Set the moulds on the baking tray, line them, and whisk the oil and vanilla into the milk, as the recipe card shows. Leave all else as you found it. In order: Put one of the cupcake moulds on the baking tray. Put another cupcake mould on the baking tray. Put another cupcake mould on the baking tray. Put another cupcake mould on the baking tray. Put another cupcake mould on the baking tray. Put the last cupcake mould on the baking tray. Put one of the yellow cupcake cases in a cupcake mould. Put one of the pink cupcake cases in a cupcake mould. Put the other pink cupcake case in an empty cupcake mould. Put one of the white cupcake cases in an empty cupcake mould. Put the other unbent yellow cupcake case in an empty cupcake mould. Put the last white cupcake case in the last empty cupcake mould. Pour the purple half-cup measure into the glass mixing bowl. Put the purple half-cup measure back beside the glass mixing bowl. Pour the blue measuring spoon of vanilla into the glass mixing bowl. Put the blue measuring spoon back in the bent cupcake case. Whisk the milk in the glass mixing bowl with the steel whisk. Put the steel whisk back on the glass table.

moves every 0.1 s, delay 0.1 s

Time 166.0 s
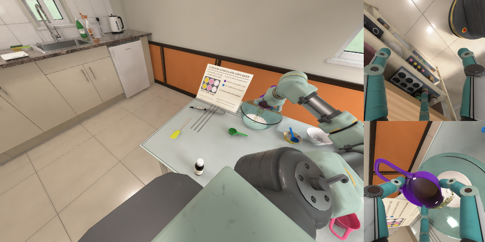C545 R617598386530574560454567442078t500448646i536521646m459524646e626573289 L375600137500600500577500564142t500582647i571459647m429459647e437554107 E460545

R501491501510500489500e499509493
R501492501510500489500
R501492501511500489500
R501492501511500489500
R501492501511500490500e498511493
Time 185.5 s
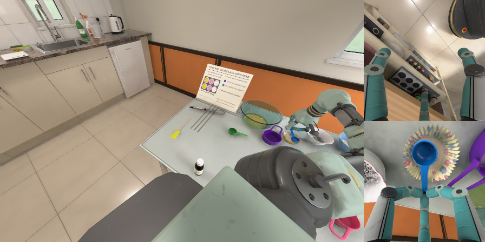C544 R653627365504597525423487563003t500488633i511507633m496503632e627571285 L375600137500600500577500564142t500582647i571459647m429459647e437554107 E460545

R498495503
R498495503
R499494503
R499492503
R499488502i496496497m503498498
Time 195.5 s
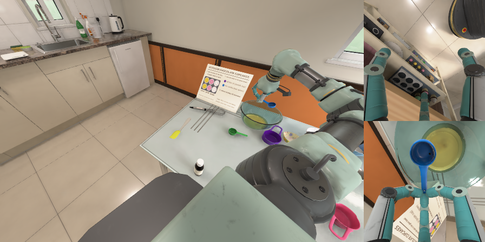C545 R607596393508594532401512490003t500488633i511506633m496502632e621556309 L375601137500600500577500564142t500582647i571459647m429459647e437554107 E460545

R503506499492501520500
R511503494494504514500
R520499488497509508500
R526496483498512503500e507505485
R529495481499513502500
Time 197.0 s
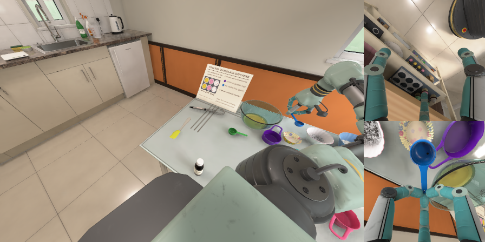C544 R642604372498596526411486544003t500488633i511506633m496502632e627561290 L375600137500600500577500564142t500582647i571459647m429459647e437554107 E460545

hold
hold
R513513491500508500500
R525527484500515500500
R531539479501518500500e502520481
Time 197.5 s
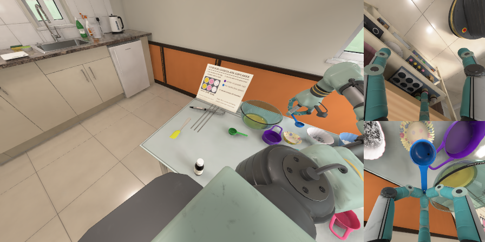C545 R644606370500597526413487548003t500488633i511506633m496502632e628560289 L375600137500600500577500564142t500582647i571459647m429459647e437554107 E460545

R526541483501515500500e500523486
R516539489500509500500e498522492
R506534495e497519497
R501525499500501500500
R499516500t500503498i497496497m501500500
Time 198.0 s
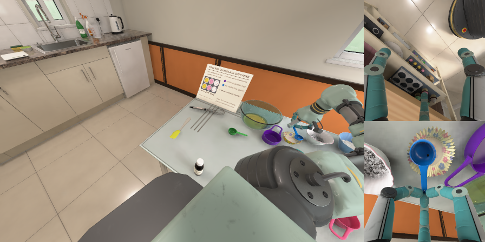C544 R653623365504597525423487562003t500488633i511506633m496502632e627569284 L375600137500600500577500564142t500582647i571459647m429459647e437554107 E460545

R499507500t500501499i499499499m501500500
Rt500499500i501500500m499500500
Rt500498500i502501500m498501500
R500499500t500496500i503502500m496502500
Rt500495500i504503500m496503500
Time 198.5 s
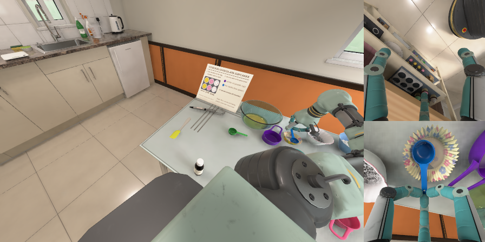C544 R653626365504597526423487562006t500487633i512507633m495503632e627572284 L375600137500600500577500564142t500582647i571459647m429459647e437554107 E460545

Rt500492500i507504500m487507500
Rt500495500i504503500
hold
hold
hold
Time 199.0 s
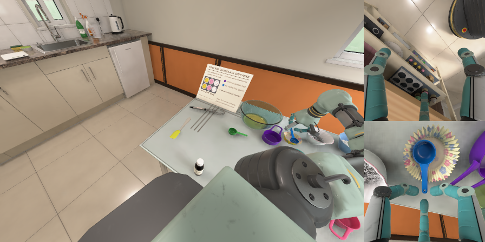C544 R653627365504597526423487562025t500479633i518511633m483510632e627572284 L375600137500600500577500564142t500582647i571459647m429459647e437554107 E460545

hold
hold
R499489497t500493500i506503500m494504501
R497478495
R493464494500498500500m495503500
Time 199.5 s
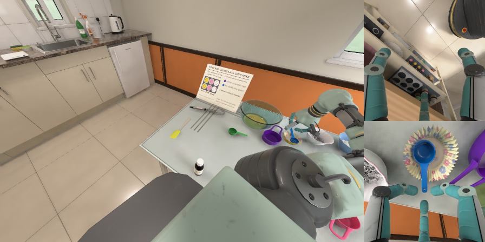C545 R653625364504597526423487562032t500475633i520512633m479512633e627571283 L375600137500600500577500564142t500582647i571459647m429459647e437554107 E460545

R487455497499495500500
R479450503498491500500e503475504
R471451510498487500500
R465457515497485500500
R461465517497483500500
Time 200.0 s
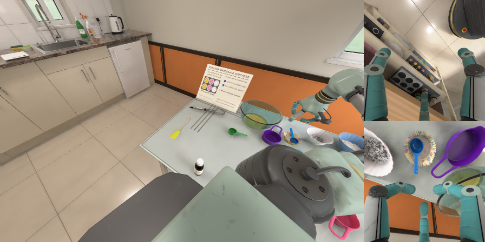C544 R645606365501597525416488553040t500472633i524514633m476514632e629562283 L375600137500600500577500564142t500582647i571459647m429459647e437554108 E460545

R457477519496481500500
R454488520497480500500e494493527
R451495522496478500500
R451498522497478500500
R451500521496478500500
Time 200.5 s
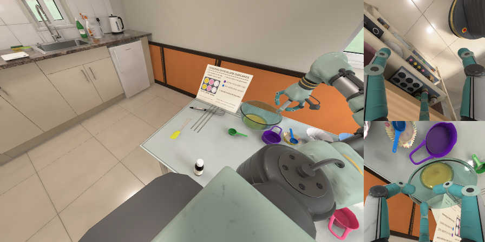C544 R625599373495598519404490526040t500472633i524514633m476514632e627556293 L375601137500600500577500564142t500582647i571459647m429459647e437554107 E460545

R451500521497479499500e488498533
R451499521497479499500
R451498521497479499500
R451498521497478499500
R451498521497478498500
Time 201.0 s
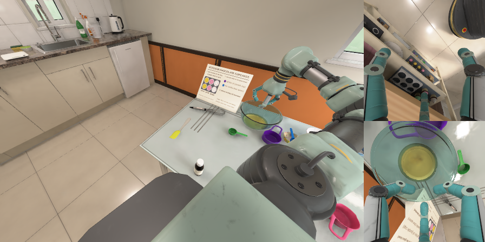C545 R603598383492599511400493494040t500472633i524514633m476514632e621554307 L375601137500600500577500564142t500582647i571459647m429459647e437554107 E460545

R451499521497478498500
R451499521497479498500
R451499521498479498500
R451498521498479498500
R451498520498479497500
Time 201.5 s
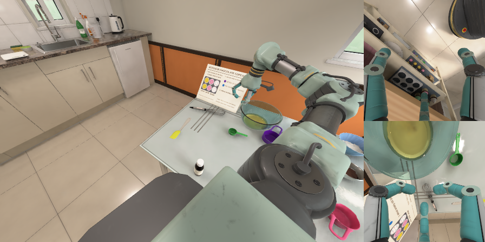C545 R581598392492600504408495462040t500472633i524514633m476514632e611551323 L375601137500600500577500564142t500582647i571459647m429459647e437554107 E460545

R451498520498479497500
R451499520499478497500
R451499520499478497500
R451498520499478497500
R451499520499479497500
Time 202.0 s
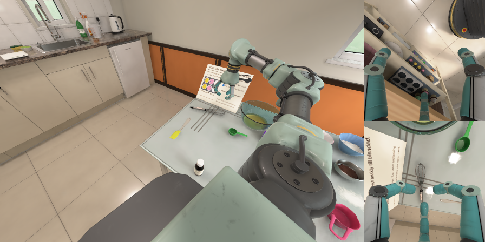C545 R559598401497600499426497433040t500472633i524514633m476514632e596550339 L375601137500600500577500564142t500582647i571459647m429459647e438554107 E460545

R452504520500479497500e454498527
R453511519500480497500
R458521517500481497500
R462531515500484497500
R466541514500485497500
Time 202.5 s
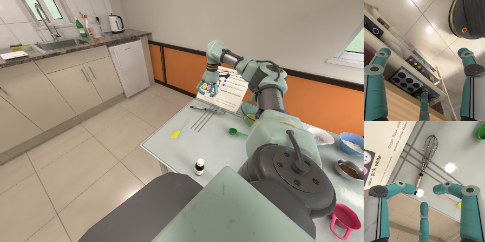C545 R539603410502600497450499414040t500472633i524514633m476514632e576550351 L375600136500600500577500564142t500582647i571459647m429459647e438553107 E460545

R469544513501486498500
R479532508501490499500
R491516503
R499502500
hold
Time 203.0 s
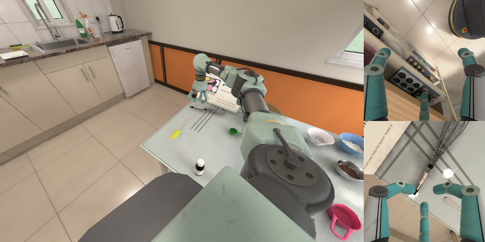C545 R529617414505600498464500407040t500472633i524514633m476514632e563557355 L375600136500600500577500564142t500582647i571459647m429459647e438553107 E460545

hold
hold
hold
R500511500500499500500
R500522500500498500500
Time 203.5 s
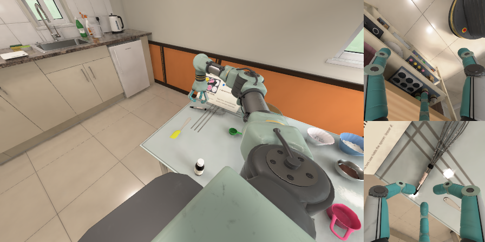C545 R529617414505600498463500407040t500472633i524514633m476514632e563557355 L375600136500600500577500564142t500582647i571459647m429459647e438554107 E460545

R499531500500497500500
R499531500
R500526499
R501521499
R500516499
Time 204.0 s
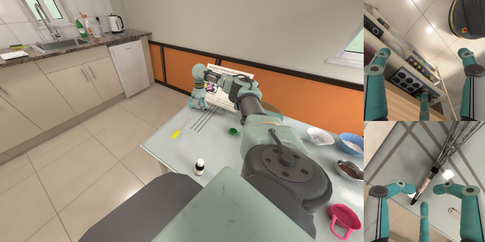C545 R529630414505600498466500406040t500472633i524514633m476514632e561563355 L375600136500600500577500564142t500582647i571459647m429459647e438553107 E460545

R500513499
R500508499
hold
hold
Rt500506500i496498500m504498500
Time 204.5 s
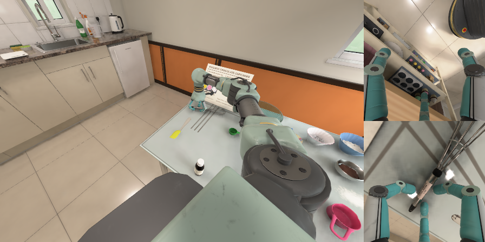C545 R528635414505600498466500406040t500472633i524514633m476514632e560566355 L375600136500600500577500564142t500582647i571459647m429459647e438554107 E460545

Rt500514500i489494500m510494500
Rm510494500
Rt500510500i490494500m511494500
Rt500496499i495497499m505497499
Ri495496499m505496499
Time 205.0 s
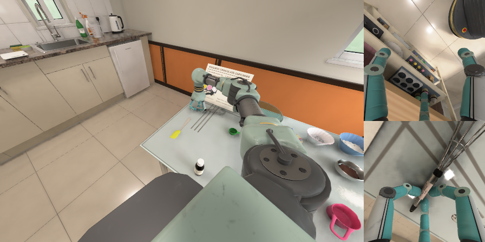C545 R528634414505600498466500406017t500484634i513509634m486509634e560566355 L375600136500600500577500564142t500582647i571459647m429459647e438554107 E460545

Rt500502497i497497497m503497497
Rt500508497i494496495m506496496
Rt500511495i491494492m508495493
Rm508495493
Rt500510495m507494494
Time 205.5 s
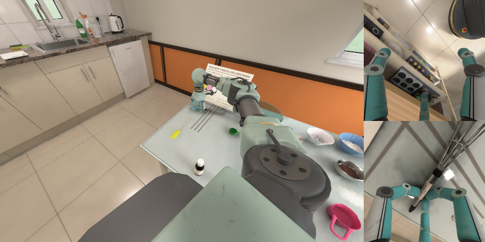C545 R528635414505600498466500406010t500483632i507507630m492507630e560566355 L375600136500600500577500564142t500582647i571459647m429459647e438553107 E460545

hold
hold
Rt500509495
hold
R501498499
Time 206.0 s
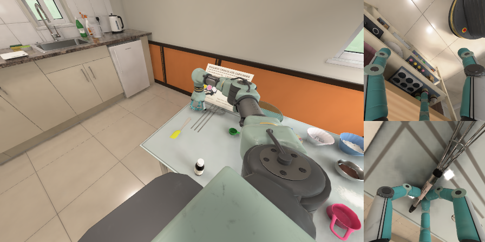C545 R528635414505600498466500406009t500483632i507508630m492508630e560566355 L375600136500600500577500564142t500582647i571459647m429459647e438554107 E460545

hold
hold
hold
R501495499
R501490499
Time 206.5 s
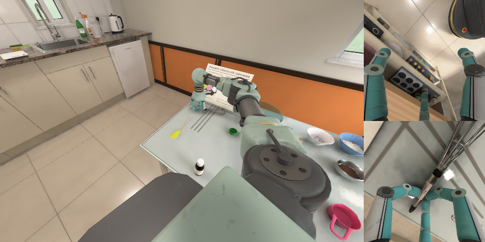C545 R528635414505600498466500406009t500483632i507508630m492508630e560566355 L375600136500600500577500564142t500582647i571459647m429459647e438554107 E460545

R500481499
R500473499
R503462499
R508454499500501501500e511476498
R517447498501503504500
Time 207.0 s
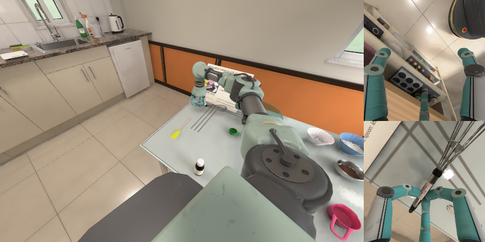C545 R529624414505600499466500406009t500483632i507508630m492508630e562562355 L375600136500600500577500564142t500582647i571459647m429459647e438553107 E460545

R526444496502505507500
R534444495503507509500
R537446494504507511500
R543452493506508513500
R548458492508509516500
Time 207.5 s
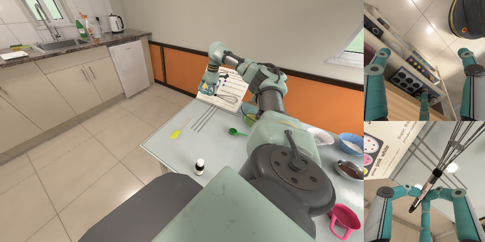C545 R541601413493600503458500409009t500483632i507508630m492508630e576552350 L375600136500600500577500564142t500582647i571459647m429459647e438554107 E460545

R552463490509510517500
R552465489510509518500
R551467487511508518500
R550468486512508518500
R550470484512508518500
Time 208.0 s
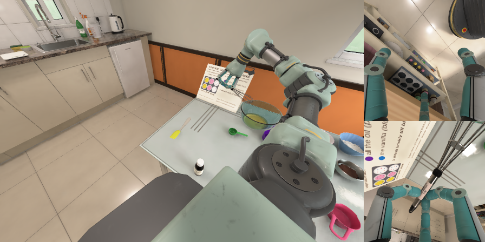C545 R562585409468593521446500416009t500483632i507508630m492508630e600550335 L375600136500600500577500564142t500582647i571459647m429459647e438554107 E460545

R549474482512507518500
R548480481513506518500e538507449
R546488480514506518500e533513448 Le500500501
R542496481514506518500e528519449 Le500500501
R536504482513506517500e522524453
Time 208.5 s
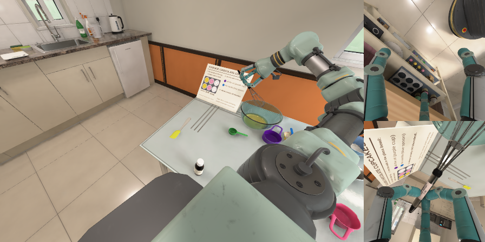C545 R583575402448575542437500422009t500483632i507508630m492508630e618551313 L375600137500600500577500564142t500582647i571459647m429459647e437553107 E460545

R527514486511505514500e515526461
R518526489509504510500e510527470
R510538494505502506500
R504546497
R501542499501500501500
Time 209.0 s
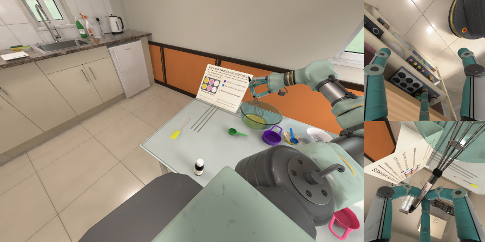C544 R593586397440558555432500426009t500483632i507508630m492508630e625563297 L375601137500600500577500564142t500582647i571459647m429459647e437554107 E460545

R500533500
R500519499
hold
hold
hold
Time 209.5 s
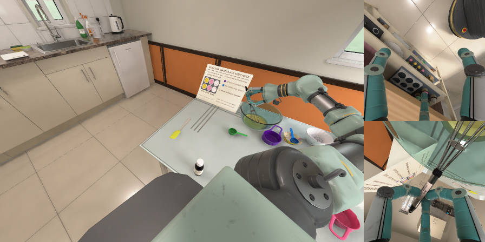C545 R593597397439557556432500426009t500483632i507508630m492508630e625568295 L375600137500600500577500564142t500582647i571459647m429459647e437554107 E460545

hold
hold
hold
R499499501
hold
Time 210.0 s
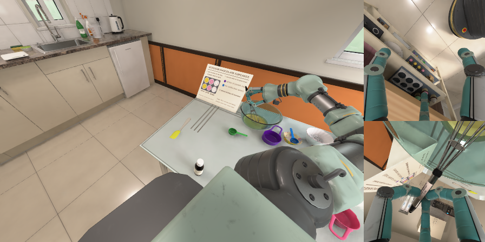C545 R593597397439557555432500426009t500483632i507508630m492508630e625568295 L375600137500600500577500564142t500582647i571459647m429459647e437554107 E460545

hold
hold
hold
hold
R506505494495500494500
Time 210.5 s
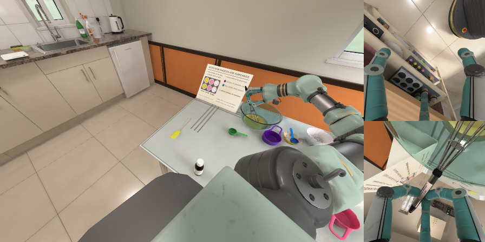C545 R593597398439557555432500426009t500483632i507508630m492508630e625568295 L375600137500600500577500564142t500582647i571459647m429459647e437554107 E460545

R508509489491500493500
R489499490493499508500
R469485499501499524500
R484483521517500514500
R515493534527503489500
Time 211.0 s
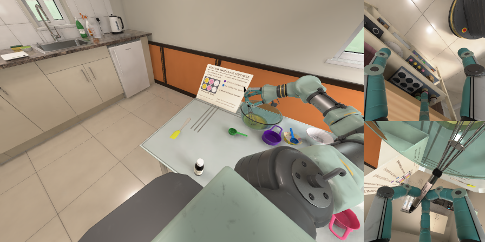C544 R588596396432552552434488426009t500483632i507508630m492508630e625568295 L375601137500600500577500564142t500582647i571459647m429459647e437554107 E460545

R535513510508502473500e498508502
R533529471478501474500e505483497
R503515462471500498500e505485495
R465486483488499527500e498509500
R464471518514499527500e491529505
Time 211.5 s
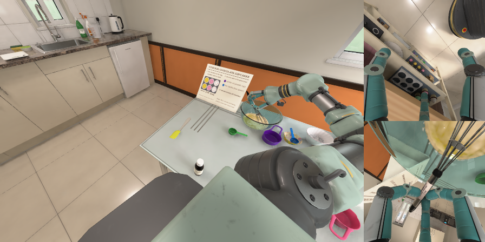C544 R596601393444567549432497427009t500483632i507508630m492508630e625569295 L375600137500600500577500564142t500582647i571459647m429459647e437554107 E460545

R498480541531501501500e488533509
R529505522516502478500e494514505
R537527481485501472500e503491498
R512520460471500491500
R472492477483499522500
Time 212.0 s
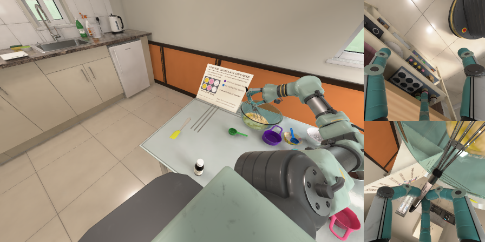C545 R597601397446565555433507426009t500483632i507508630m492508630e622577296 L375600136500600500577500564142t500582647i571459647m429459647e437554107 E460545

R462473510508500529500
R491478538529501507500
R524499529522502482500e490521508
R535522491493501473500e501496501
R521525462471501484500e509478495
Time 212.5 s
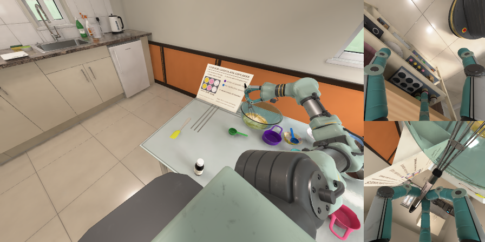C545 R594596402441552562432511427009t500483632i507507630m492508630e620582298 L375600136500600500577500564142t500582647i571459647m429459647e437554107 E460545

R483501470478499513500e505490495
R459476500501499531500e493517503
R478474532524500516500
R514490538528502489500
R534513507505502475500
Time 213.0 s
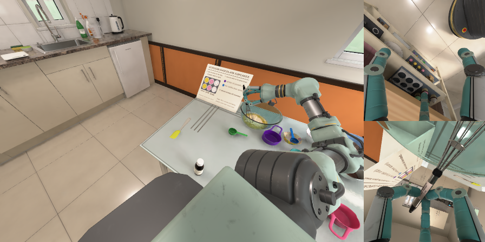C544 R589595400435549558433498426009t500483632i507508630m493508630e620583298 L375600137500600500577500564142t500582647i571459647m429459647e437554107 E460545

R532528469477501477500
R503515461472500498500e513473491
R464486483488499527500
R461471517513499529500
R494479541531501504500
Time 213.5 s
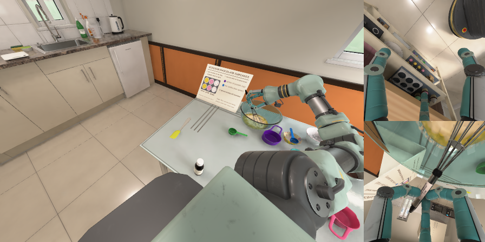C544 R590598394436558550433489427009t500483632i507508630m493508630e622578297 L375600137500600500577500564142t500582647i571459647m429459647e437554108 E460545

R527501528521502480500
R535521491493502474500
R523527460470501482500e516464492
R487504468477499509500
R458477496498498532500
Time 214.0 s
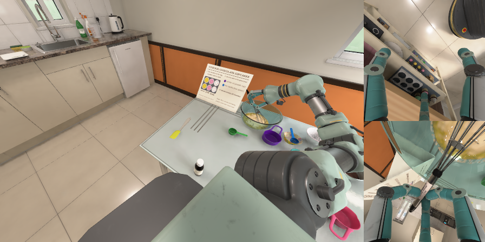C545 R598602394448569550432502427009t500483632i507508630m493508630e621579297 L375600137500600500577500564142t500582647i571459647m429459647e437554107 E460545

R472472528521500522500
R509486541531502494500
R532509515511503475500
R533526476482501475500e512473493
R510520460470500492500
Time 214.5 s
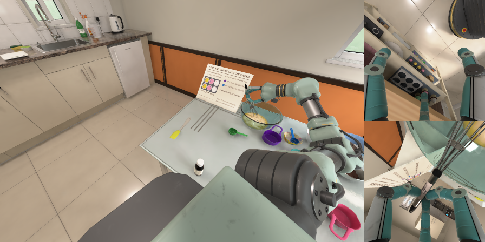C545 R595598401443555561432511427009t500483632i507507630m493508630e619584298 L375600136500600500577500564142t500582647i571459647m429459647e437554107 E460545

R473492478484499521500
R459472510508499531500
R486476537528500510500
R520496533525502484500
R534517500500502474500e505489498
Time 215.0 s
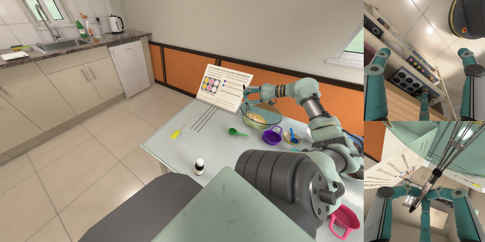C545 R590595400436548559433501426009t500483632i507507631m493508630e620583298 L375600137500600500577500564142t500582647i571459647m429459647e437554107 E460545

R528528464473501479500e515467491
R496510465474500504500
R460481490493499531500
R467471523517500526500
R502482542532501498500
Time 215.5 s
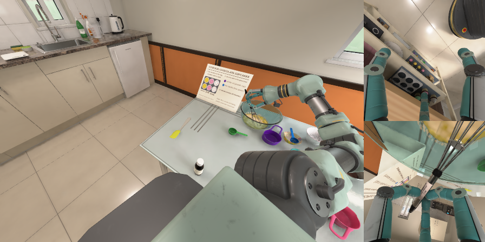C544 R589597394435556550433488427009t500483632i507508631m493508630e622578297 L375600137500600500577500564142t500582647i571459647m429459647e437554108 E460545

R530505522517502477500e496506504
R533523483488501474500e510477494
R517524459469501487500e515465491
R480499473480499515500e505489496
R458475503502499532500e492519503
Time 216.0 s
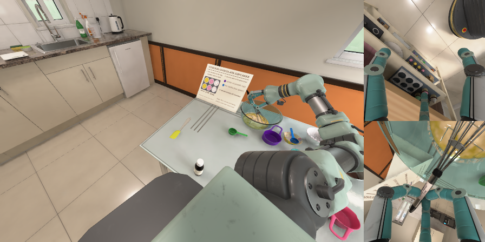C545 R597602394447569550432501427009t500484632i507508630m493508630e622578297 L375600137500600500577500564142t500582647i571459647m429459647e437554107 E460545

R479474533525500516500
R515490538528502489500
R534513507506502475500
R531528469477501476500
R503515461472500498500
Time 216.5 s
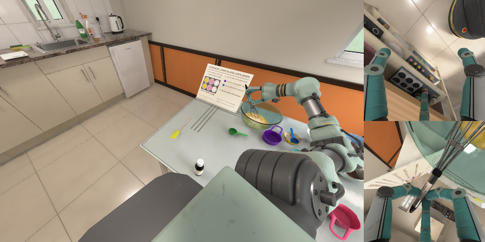C545 R596598400444557560432511427009t500484632i507508630m493508630e619584298 L375600136500600500577500564142t500582647i571459647m429459647e437554107 E460545

R465486484488498527500e499503499
R462471517513499529500
R494479541531501504500
R526500528521503480500
R534520491493502474500
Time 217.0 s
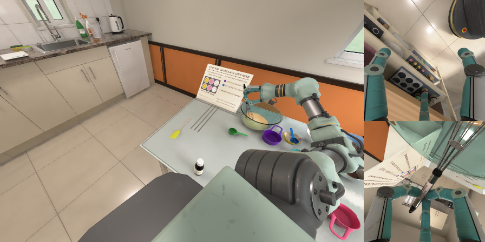C545 R590595401437548561432504426009t500484632i507508630m494508630e619583298 L375600137500600500577500564142t500582647i571459647m429459647e437554107 E460545

R523526460470501482500
R488505468477499509500e508483495
R458478496498498532500
R472473529522500522500
R508486541531502494500e485529511
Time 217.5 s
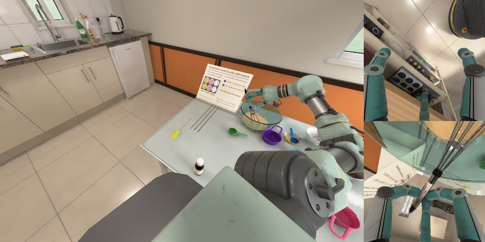C544 R589597395434555551434488426009t500484632i507508630m494508630e622578297 L375600137500600500577500564142t500582647i571459647m429459647e437554108 E460545

R532510513510502475500e496506504
R534527473479501474500e509478496
R506516461471500496500
R467487482487499526500
R462472516512499529500
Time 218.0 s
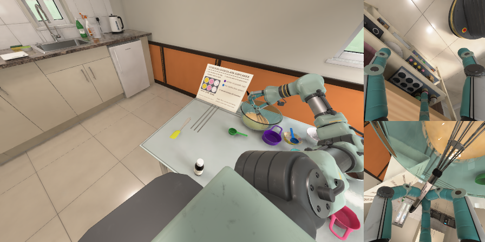C544 R596601393445568549432498427009t500484632i507508630m494508630e621579297 L375600137500600500577500564142t500582647i571459647m429459647e437554107 E460545

R494479541531501504500
R526501528521502480500
R534520492494502474500e508484496
R523527460470501482500
R488504468477499510500
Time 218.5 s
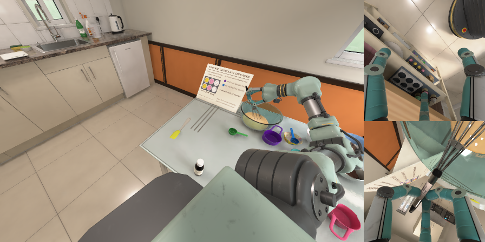C545 R597600399446561557433509427009t500484632i507508630m494508630e619584299 L375600136500600500577500564142t500582647i571459647m429459647e437554107 E460545

R458478494496499532500
R471473520515500523500
R504486529521501497500e489520508
R520499516512502485500e496505505
R512504497498501491500
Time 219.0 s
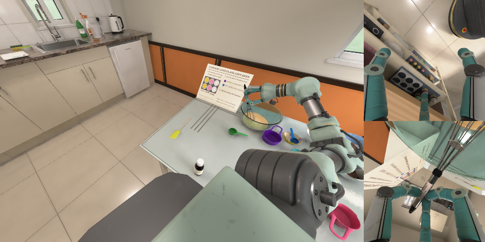C545 R591595400437552558432501426008t500484632i507508630m494508630e619584298 L375600137500600500577500564142t500582647i571459647m429459647e437554107 E460545

R501502489492500498500
R499501492
hold
hold
hold
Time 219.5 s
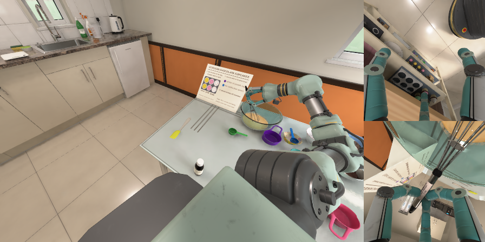C545 R593597398440558555432500426008t500484632i507508630m494508630e620582299 L375600137500600500577500564142t500582647i571459647m429459647e437554107 E460545

hold
hold
hold
R506505494496500495500
R508509489492500493500
